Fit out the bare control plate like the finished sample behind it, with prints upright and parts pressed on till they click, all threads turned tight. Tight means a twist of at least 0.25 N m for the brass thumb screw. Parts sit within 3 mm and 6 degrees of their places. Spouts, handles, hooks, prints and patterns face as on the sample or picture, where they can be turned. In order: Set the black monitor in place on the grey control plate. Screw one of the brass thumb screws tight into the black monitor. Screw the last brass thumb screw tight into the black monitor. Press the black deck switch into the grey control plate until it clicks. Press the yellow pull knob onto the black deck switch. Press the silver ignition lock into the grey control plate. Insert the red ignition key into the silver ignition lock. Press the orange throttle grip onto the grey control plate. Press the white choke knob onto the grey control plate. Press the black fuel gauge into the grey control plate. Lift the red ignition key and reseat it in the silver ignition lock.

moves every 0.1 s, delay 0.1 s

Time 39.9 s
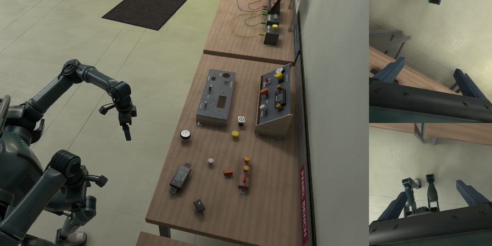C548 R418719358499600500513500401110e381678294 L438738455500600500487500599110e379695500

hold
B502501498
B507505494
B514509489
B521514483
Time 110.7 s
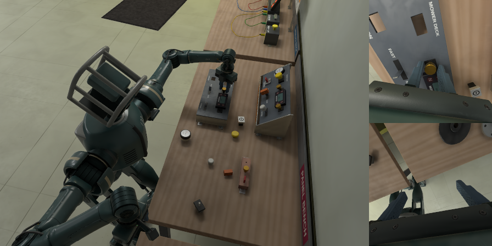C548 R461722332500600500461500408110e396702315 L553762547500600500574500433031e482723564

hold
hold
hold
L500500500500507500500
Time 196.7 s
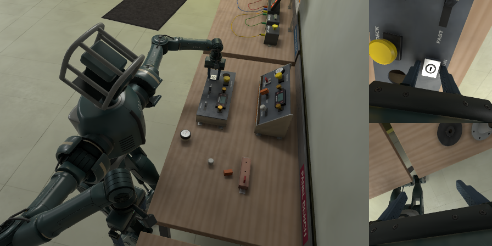C548 R461702332500600500461500408110e396681314 L541766579500600500403500523043e467705568

L500489500e499504500
L500489499
L499494499
L499498499
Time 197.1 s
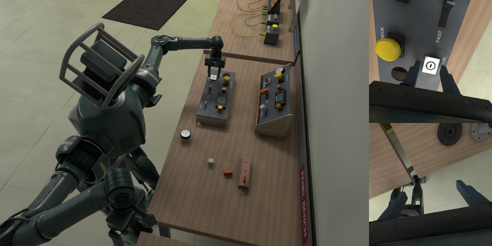C548 R461702332500600500461500408110e396681314 L541762579500600500403500523043e467705568

L500499500
hold
L500500500500500500468
hold
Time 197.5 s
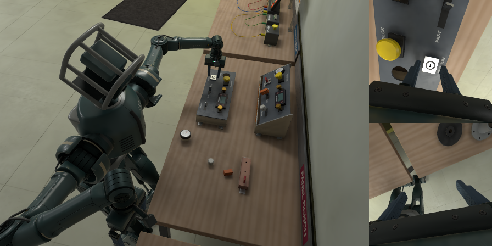C548 R461702332500600500461500408110e396681314 L541762579500600500403500523043e466705568

hold
hold
hold
hold
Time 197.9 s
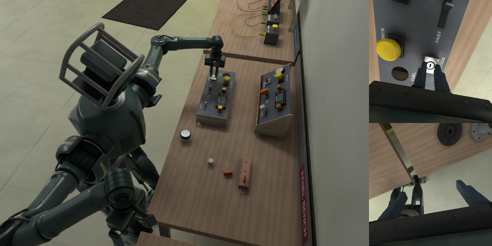C548 R461702332500600500461500408110e396681314 L541762579500600500403500523011e466705568

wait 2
L500503500
L500505500
L500507500
L500508500
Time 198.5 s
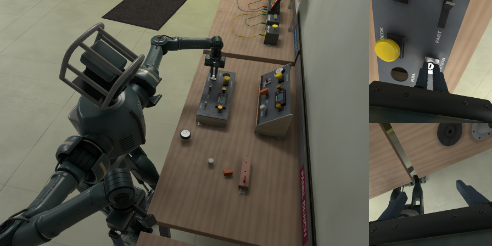C548 R461702332500600500461500408110e396681314 L541764579500600500403500523011e466705568

L500510500
L500514500
L500517500
L500520500
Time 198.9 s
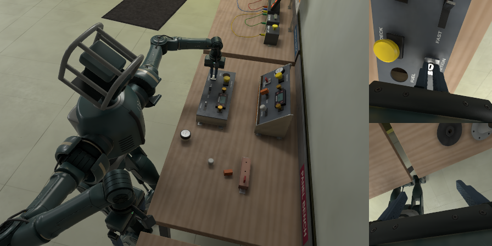C548 R460702331500600500461500408110e396681314 L541764579501600500403501522011e467705568

L500521501
hold
L500520500
hold
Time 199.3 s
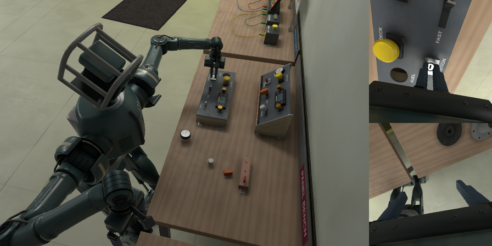C548 R460702331500600500461500408110e396681314 L541764579501600500403501522012e467705568

L500519500
L500514500
L500508500
L500502500
L500496500
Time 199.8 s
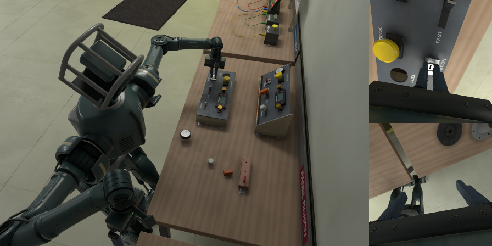C548 R461702332500600500461500408110e396681314 L541764579500600500403500523011e467705568

L500495500
hold
hold
hold
